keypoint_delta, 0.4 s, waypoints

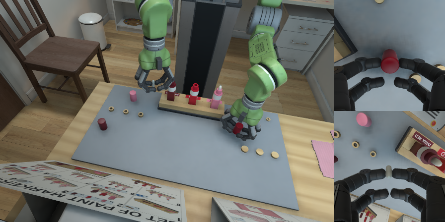R -20 441 480, 2 100 -9, 94 1 33, 7, tips 19 -12 130, 18 11 131, -18 9 129, -18 -9 129. L 271 556 394, 0 100 0, 77 0 -63, 23, tips 18 20 131, 18 -19 131, -18 -15 130, -18 16 130. Base. Camera 1326, 3 76 65, 100 -4 0

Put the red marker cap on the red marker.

R625454515510500502499500506t500501499i500498499m500500500r500500500 L500500500497500503504500497t500499500i500503500m500500500r500500500 B500500500
